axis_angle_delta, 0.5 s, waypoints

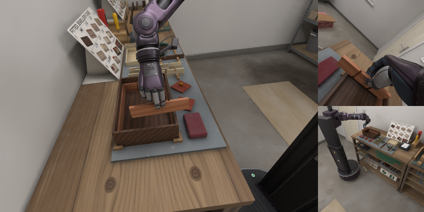R 473 -274 1010, 0 3 -100, 26 96 3, 5, tips 13 29 104, 20 47 105, 6 47 105, -8 36 47, -18 35 43. Base. Camera 576 60 1319, -22 -70 -68, -93 36 -7

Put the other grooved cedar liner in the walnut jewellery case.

position: 4.3 -2.7 -1.0; rotation: -0.01 0.01 -1.00 23.9; gripper: 0.0; thumb: 0.0 0.8 -0.2; index: -0.1 -0.4 -0.2; middle: 0.0 -0.4 -0.2; ring: 0.0 0.0 0.0; little: 0.1 -0.1 0.1
base: 0.0 0.0 0.0
